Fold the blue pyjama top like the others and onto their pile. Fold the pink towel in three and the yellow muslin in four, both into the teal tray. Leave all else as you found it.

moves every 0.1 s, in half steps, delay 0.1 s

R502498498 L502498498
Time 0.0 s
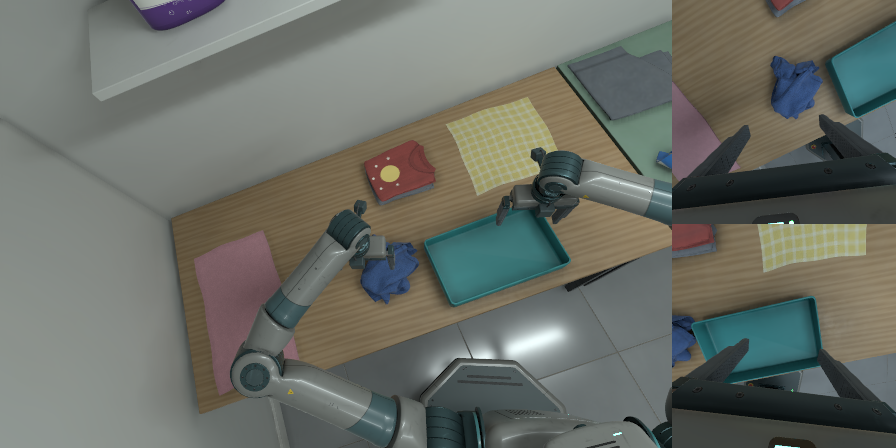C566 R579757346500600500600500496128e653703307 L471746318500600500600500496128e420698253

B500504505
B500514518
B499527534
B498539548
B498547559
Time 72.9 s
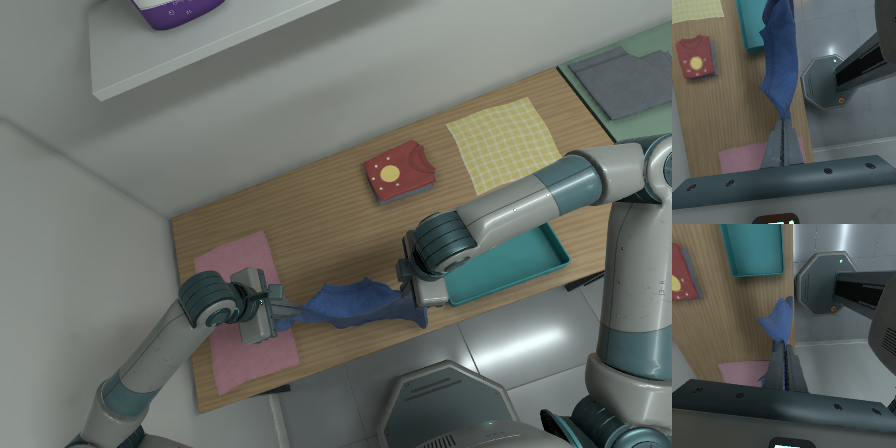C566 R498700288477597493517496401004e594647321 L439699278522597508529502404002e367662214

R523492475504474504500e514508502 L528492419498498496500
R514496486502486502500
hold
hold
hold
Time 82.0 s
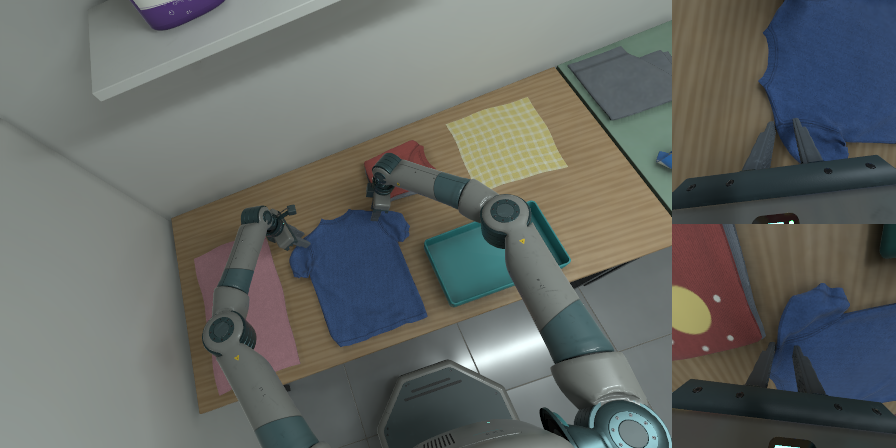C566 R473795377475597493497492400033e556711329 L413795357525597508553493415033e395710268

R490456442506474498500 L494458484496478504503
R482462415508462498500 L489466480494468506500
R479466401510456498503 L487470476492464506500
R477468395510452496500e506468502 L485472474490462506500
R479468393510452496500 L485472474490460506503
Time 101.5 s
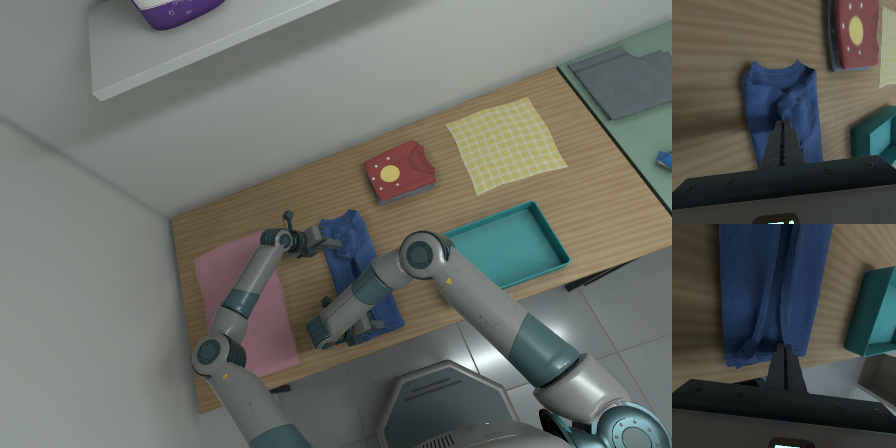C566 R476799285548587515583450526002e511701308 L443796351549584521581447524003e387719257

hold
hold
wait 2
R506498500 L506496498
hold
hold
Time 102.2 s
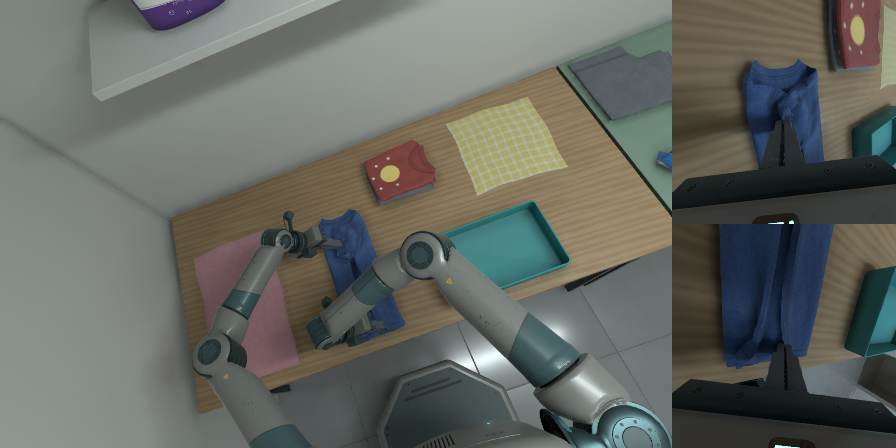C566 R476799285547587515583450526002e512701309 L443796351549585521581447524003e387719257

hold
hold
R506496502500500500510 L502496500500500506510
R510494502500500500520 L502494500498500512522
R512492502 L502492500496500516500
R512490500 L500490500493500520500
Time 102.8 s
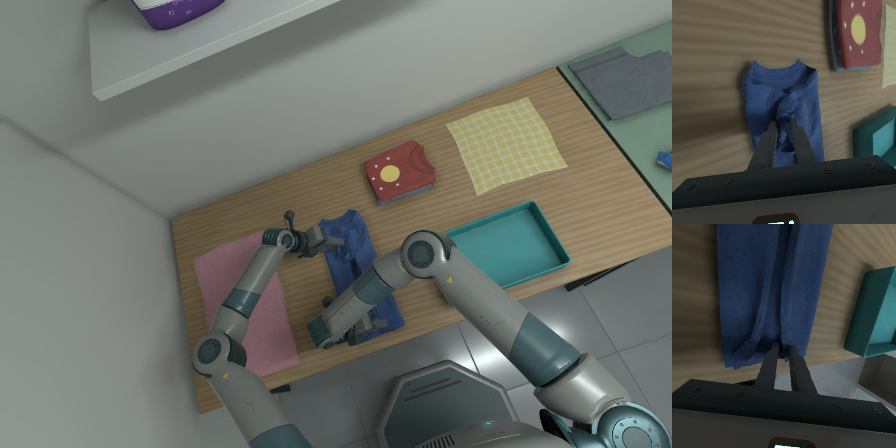C566 R477798285547587515583450526022e513701309 L443796351546586520583450525025e388717259

R496482496 L490494496493500522500
R478474491 L480496493493500526500
R464466487 L470498489491498526500
R462464485500502502500 L468498487491498528500
R482468491502510510500 L466498487491498528500
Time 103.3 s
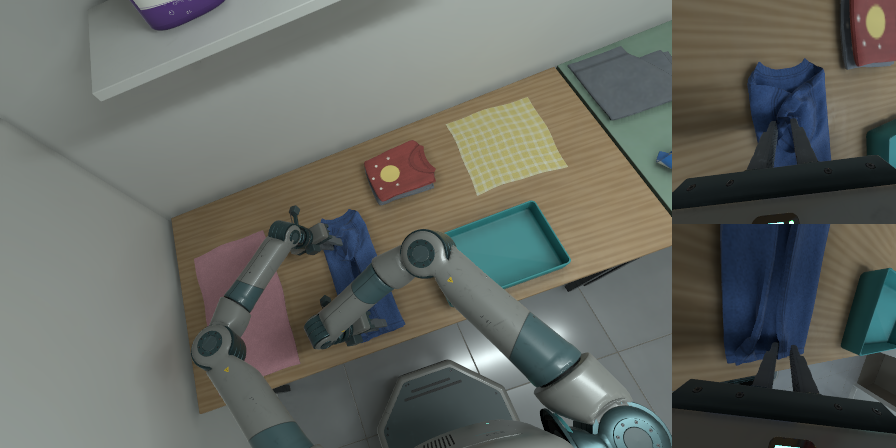C566 R473794284547587515583450526022e510698307 L439796351532593516589464527025e390711262

R504474498503518518500 L468496485491502528500
R524478505505524524500 L479482475495510526500
R532480507505528528500 L491464464499522520500
R534480507505530528500 L499450454504530516500
R532480505503530530503 L501444450504534514500e477458481
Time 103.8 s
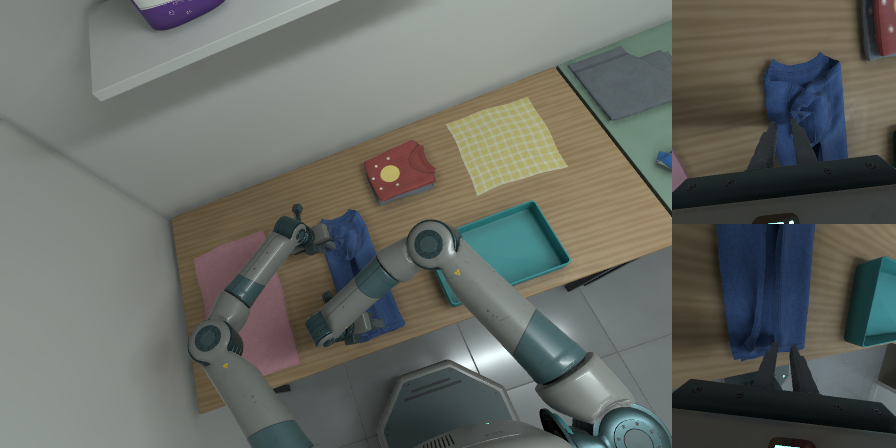C566 R475790285537592512591461513022e520693315 L435793346517598511596481522025e389704262

R532480505503530530500 L503442448504536514500e479454481
R534480507503530530500 L505444448504538514500
R536480509503530528500 L512458442504540512500
R536482507503528528500 L520476435504542510500
R534482507505528528500 L524490429504544508500
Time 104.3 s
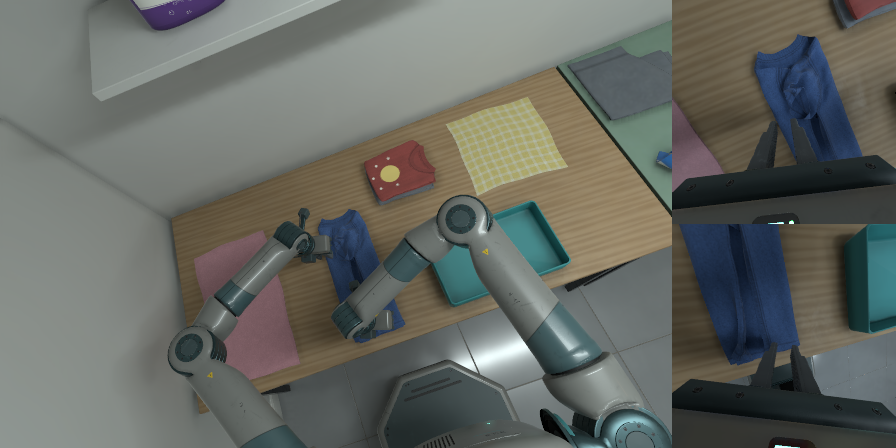C566 R481786286520598509598481493025e536688324 L435783336511599511599490496025e383697257

R532482507505530528500 L526496427504544508500
R526488505503536524500 L526498427506544508500e481492475
R518496503499540520500 L528498425504544508500
R512500500498544516500 L528498425504544506500
R508502500498546516500 L528498425504544506500
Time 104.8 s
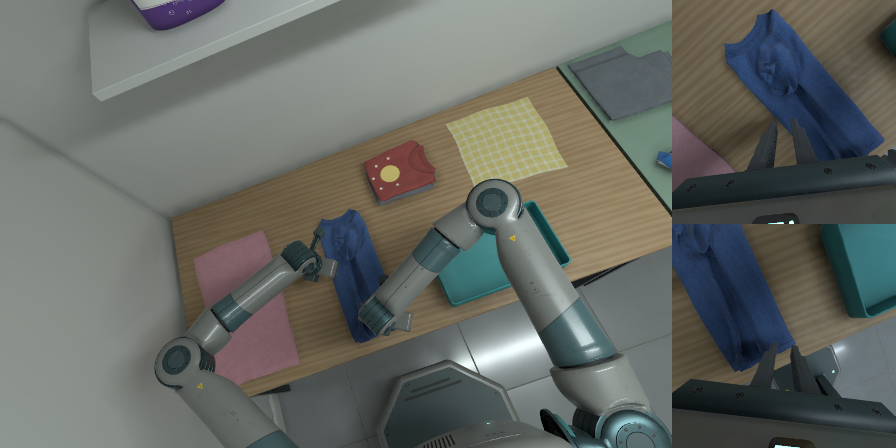C566 R486784287505600509595498470025e548688328 L440782322508599512594496466025e379695251

R508504498498546514500e534512511 L526498425504544508500
R508504500498546514500 L526498425506544508503
R508506500498546514500 L528498427506546508500
R508506498498546514500 L528498427504544508500
R508504500498546516500 L528498427504544508500
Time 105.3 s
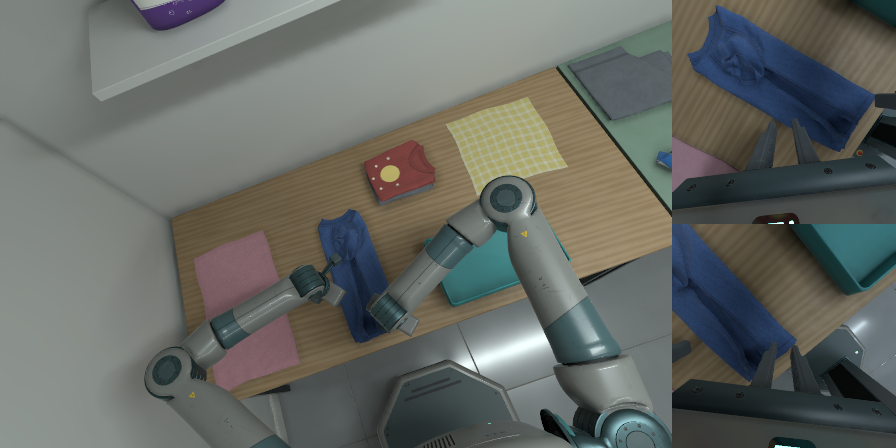C566 R487785288498600507581506441025e555692330 L445782307507599514579503439028e375694247

R508504500498546516500 L528498427504544508500
R508504500498546514500 L528500425504546508500
R508504500498546514500 L528498425504544508500e490492488
R506504498496546514500 L526498425504544508500
R506506498498546514500e532526507 L526498427506544508500
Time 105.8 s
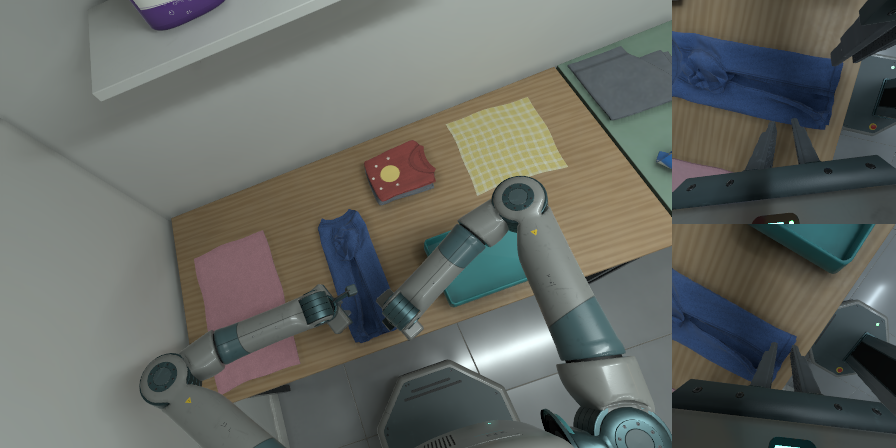C566 R488786288490599507557512419025e561697332 L450782292506599515557509418028e374693244

R506504498498546516500 L528498427506544508500
R508504500498544514500 L528498429504542508500
R506502500498532510500 L519498449502532504500
L513498470
R502500498500508502500
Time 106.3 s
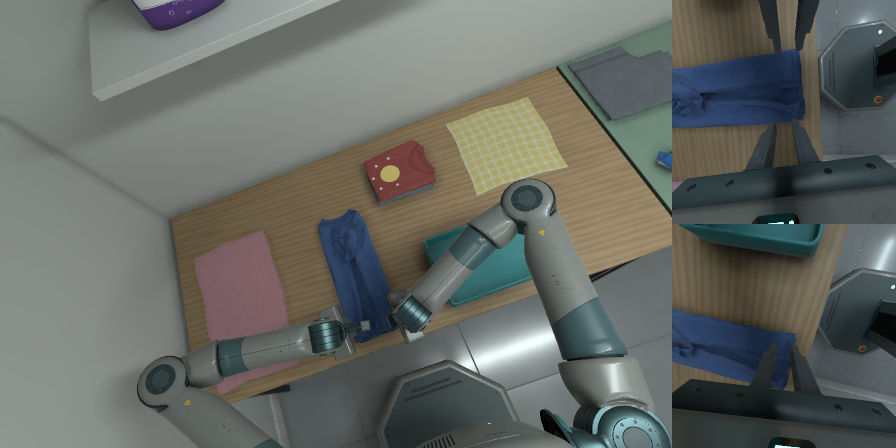C566 R489787288483598509531514406025e566702332 L454782280506598517532514406028e373693243

hold
hold
hold
R504512492502500502500 L508518488502500502500
R504526486 L515538480506498504500
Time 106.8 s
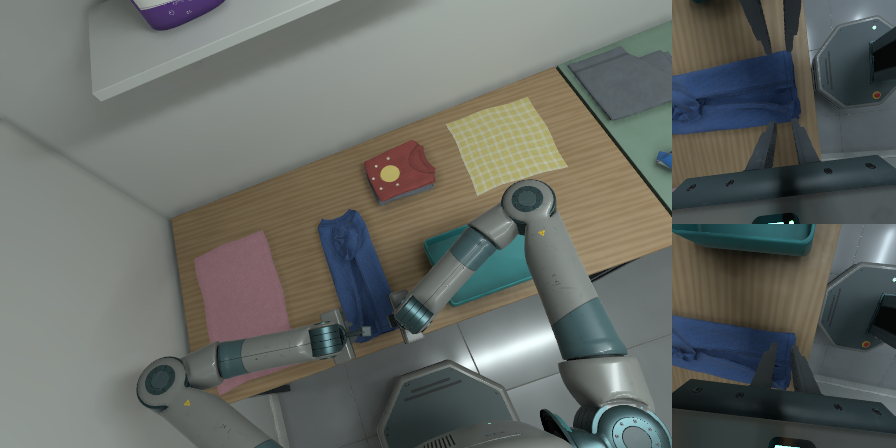C566 R489787288483598509529514405025e566702332 L454783279506598517530514406028e373694243

R507536482504500502500 L519552475508498506500
R505538482504500502500 L519554475
R504536486504500502500 L517552480508500504500
R504536488504500502500 L512550484508500504500e514546514
R502534492 L508546490506500504500
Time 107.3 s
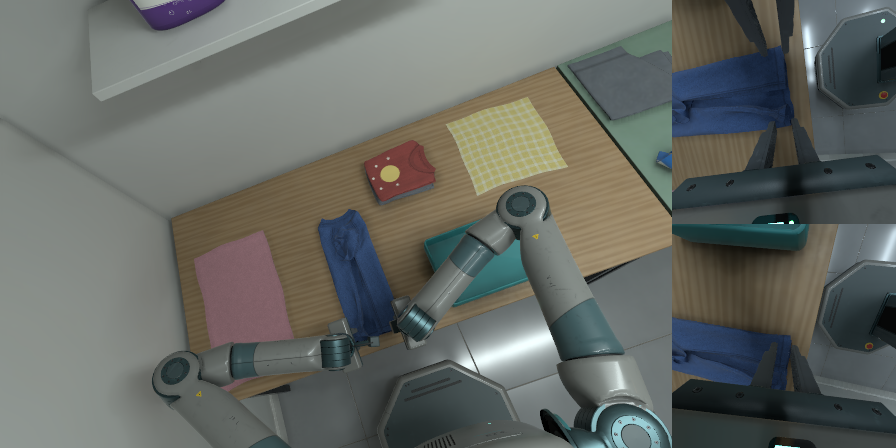C566 R490794285482598512528516406025e564710331 L457793275503598521530519407028e376705246

R502532496 L504542494
R502532498e500516498 L502538496
R502528500500500500497e502514498 L502532498500500500497
R502520500500500500497 L502522500
R500510502 L500510502500500500496
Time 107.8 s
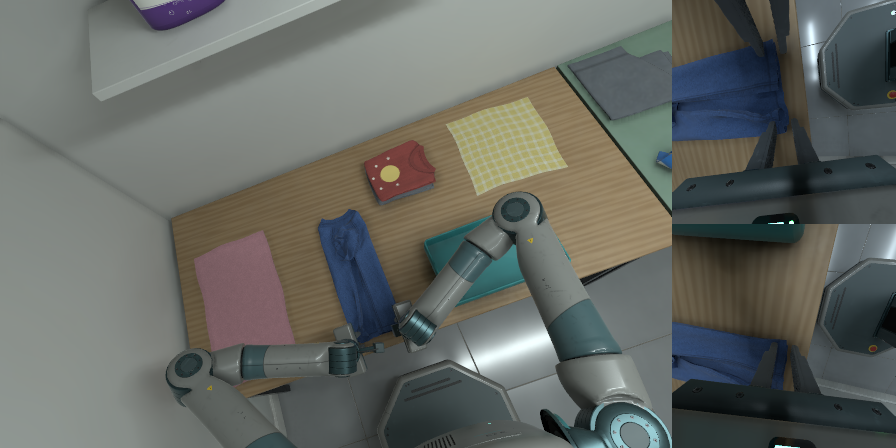C566 R490801285481597512528517406022e563713330 L458801274502597522530521407025e377710247

R500504504 L500504504
R500504506500500500494 L498504508500500500495
L498504510
R500502508502500500495 L498502510502500500495
R500502510 L498502512
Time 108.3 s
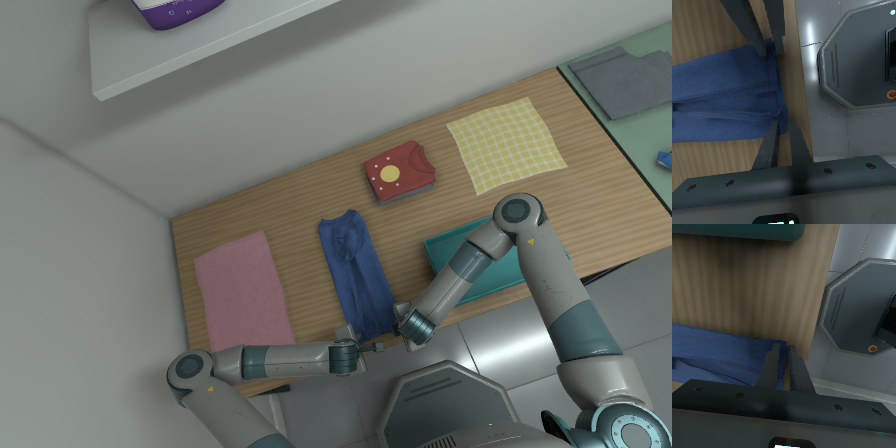C566 R489801285482598512528517406011e564713330 L457801274502598522530521407012e377710247

R500500508500500502494 L500500508502500500494
R498500512502500502494 L498500510500500500494
R500500510 L498498508
hold
R500500504500500500500
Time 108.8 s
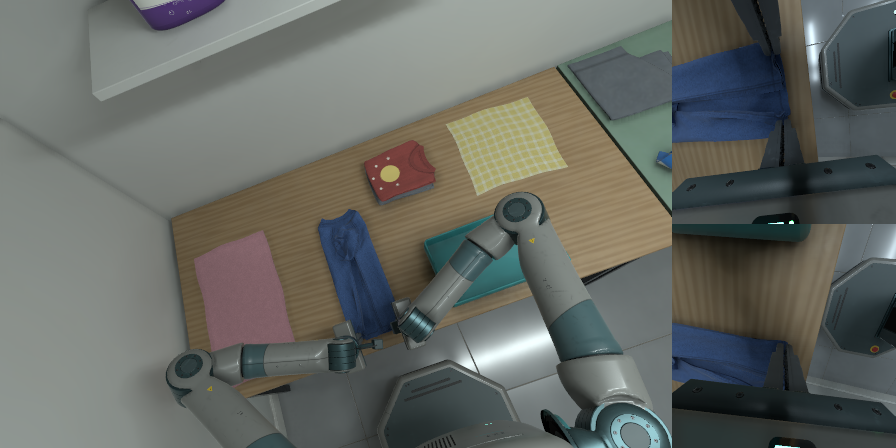C566 R489801287481597513529518406004e565713330 L457801276502597522530521407003e377709247

hold
hold
hold
R500472502 L500472504
R500442506 L498442506498500500500
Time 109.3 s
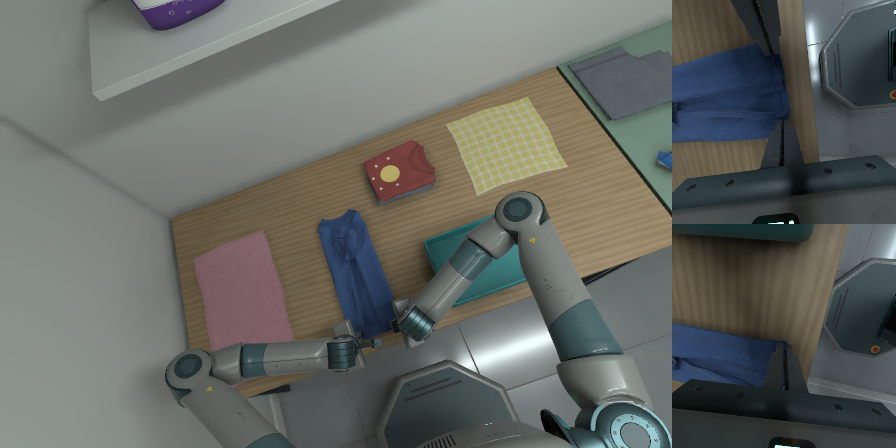C566 R489801287481597512529518406004e565712331 L457800277502597522530521407003e377708247

R498418514 L498418514498500500495
R495410520e510424510 L495410520
R493408528498500500500 L493408528496500498500
R489410536 L491410538
R485414546 L487414546496500498500
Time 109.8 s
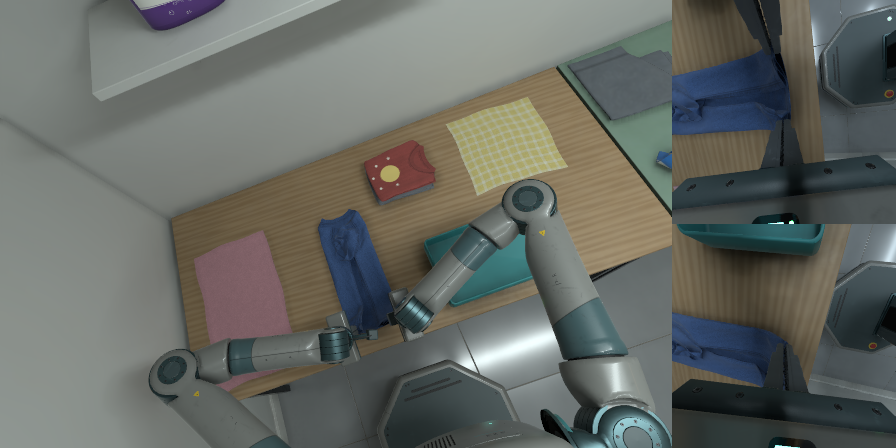C566 R487784292481597512528517406004e567699332 L455784282503598521530519407002e375695246

R482418554 L484416554e502428496
R480420561 L480420561496500500500
R478424569498500500500 L480424569
R478432575 L478432575496500498500
R474438583 L476438583
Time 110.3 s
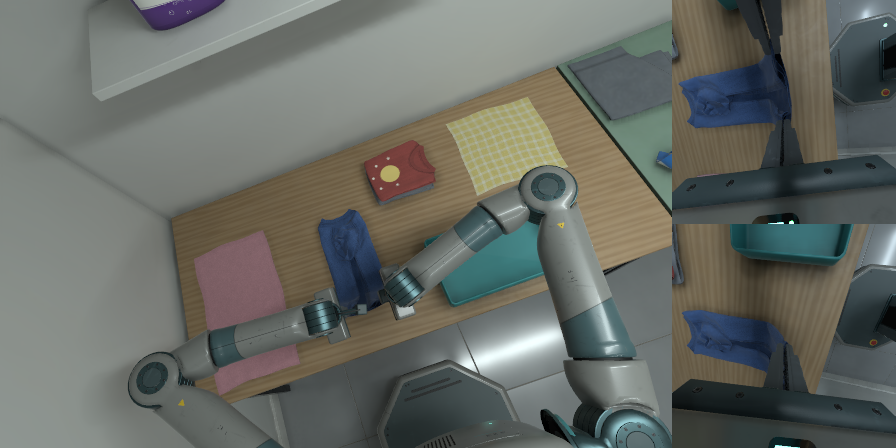C566 R483769305482598511529516405004e571687333 L451769294503598518531516406002e375682245

R472444587e510468498 L472444587498500498500
R469450591500500500500e504472498 L469450593498500498500
R471458595e498482498 L469458595
R469466597500500500500e492490498 L469466597498500500500
R469474601e484496498 L467474599498500500500
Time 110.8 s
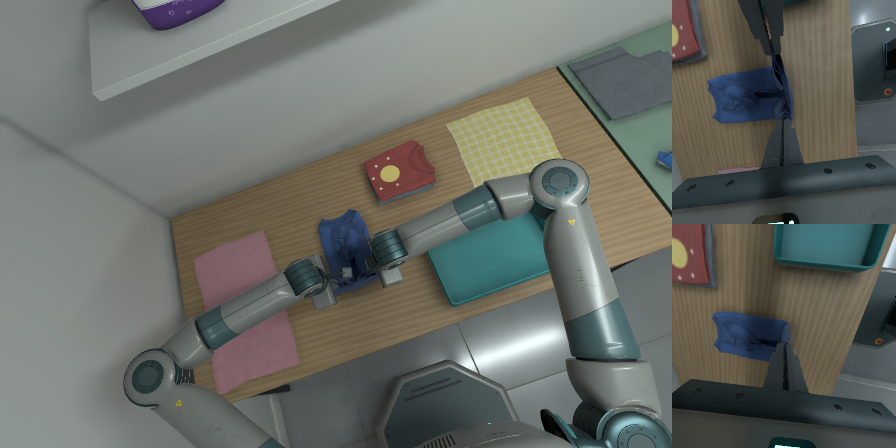C566 R477760323482598510529515405004e572682332 L445760313505599516531513406002e378678248

R467482601500500500500 L467482601498500500500
R467492601 L465492601498500500500e533504545
R469500599 L467502601498500500500e537508549
R469510599 L467510599
R471518597500500500500 L469518595498500498500
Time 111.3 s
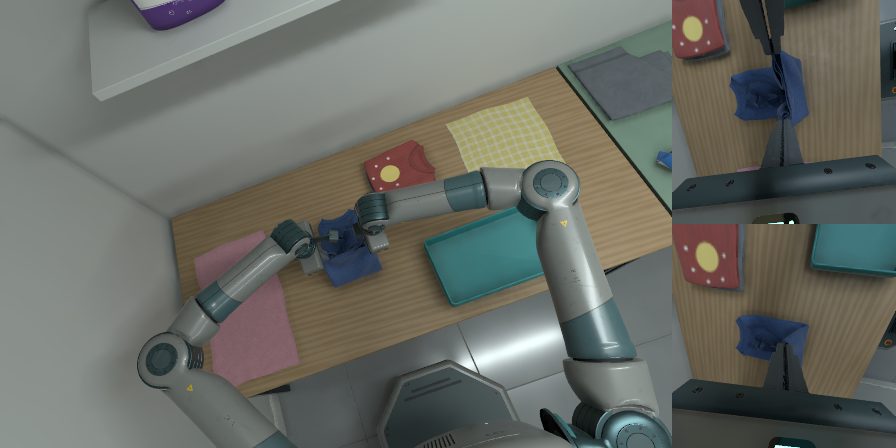C566 R470758343483598509529514405004e567684332 L438758333506599513530511405002e384678257

R471526593 L469526593
R471534589 L469534589
R474542583 L472542583498500500500
R476548579 L474548579e552542556
R478556573 L476556571498500500500e556546558
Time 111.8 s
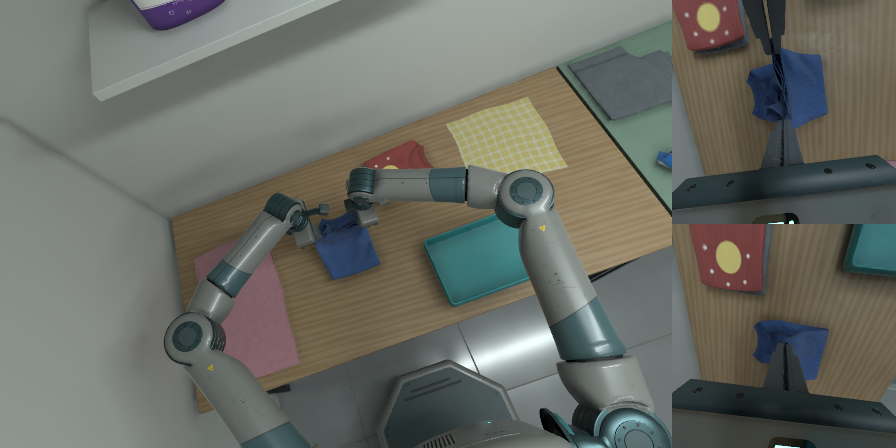C566 R464765362483598508529513405004e557690331 L432765351507599510530508405002e393686267

R480562565500500500500 L478562565e555548552
R482570558 L480570557498500500500
R485574550 L483574550
R487578542 L487578542
R491582534 L491582532500500500500
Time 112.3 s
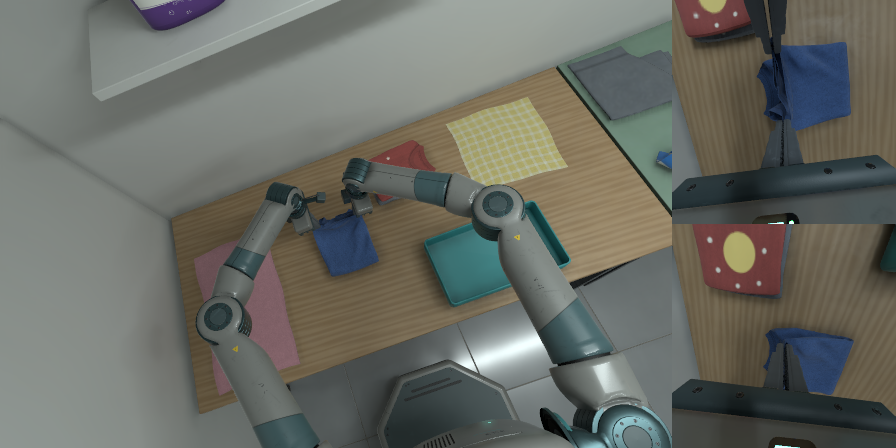C566 R460779374483598507529512405004e546701328 L428779363508599509530506405002e403696275

R493584524 L493586522
R496582514 L496584514
R500560506 L498560506
L500534502
R504512500
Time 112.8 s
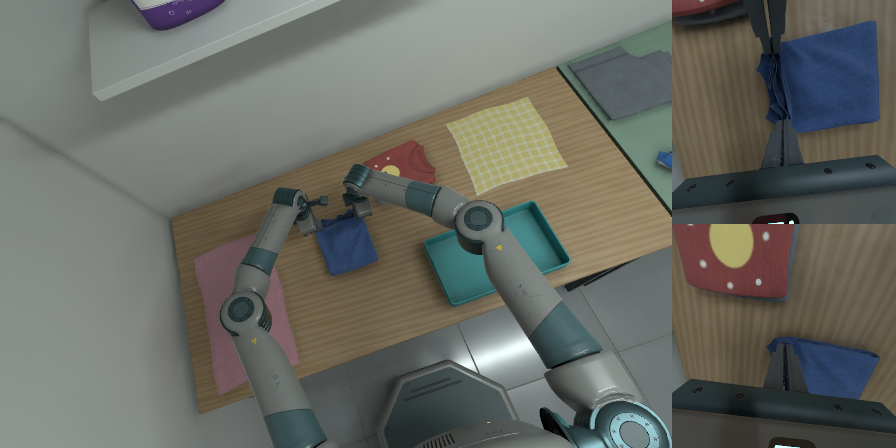C566 R459794377483598507529512405004e540710324 L426794367508599509530506405002e408706278

R504502498
hold
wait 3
R502496496
hold
R502496496
